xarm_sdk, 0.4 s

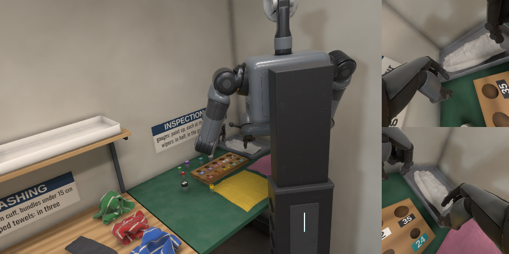R 441 91 94, 8 13 -99, 89 -45 2, 15, tips 17 24 123, 25 68 125, 6 44 75, -13 40 67. L 541 234 96, 7 7 -99, -85 52 -2, 15, tips 16 -24 123, 25 -69 125, 6 -44 75, -13 -41 67. Base. Camera -1007 341 770, 94 4 -34, -1 -99 -13
right.set_servo_cartesian([441.1, 91.0, 94.1, 179.1, -8.6, 63.2])
right.set_gripper_position(135)
right.move_thumb(16.7, 24.3, 123.4)
right.move_index(25.4, 67.9, 124.8)
right.move_middle(5.6, 44.1, 74.6)
right.move_ring(-13.1, 40.1, 67.1)
left.set_servo_cartesian([541.2, 234.1, 96.3, -178.8, 5.6, -121.4])
left.set_gripper_position(137)
left.move_thumb(16.2, -24.2, 123.4)
left.move_index(25.5, -68.5, 125.0)
left.move_middle(5.6, -43.8, 75.1)
left.move_ring(-13.1, -40.5, 66.7)
base.move(0.0, 0.0, 0.0)

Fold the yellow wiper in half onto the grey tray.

right.set_servo_cartesian([416.4, 97.6, 94.5, 179.2, -6.7, 74.9])
right.set_gripper_position(132)
right.move_thumb(16.8, 24.3, 123.4)
right.move_index(25.1, 68.0, 124.7)
right.move_middle(5.6, 43.3, 75.4)
right.move_ring(-13.2, 40.0, 67.2)
left.set_servo_cartesian([474.7, 265.9, 95.2, -179.0, 4.0, -107.8])
left.set_gripper_position(135)
left.move_thumb(16.3, -24.7, 123.3)
left.move_index(25.1, -68.1, 124.2)
left.move_middle(5.6, -43.8, 75.2)
left.move_ring(-13.3, -40.4, 66.2)
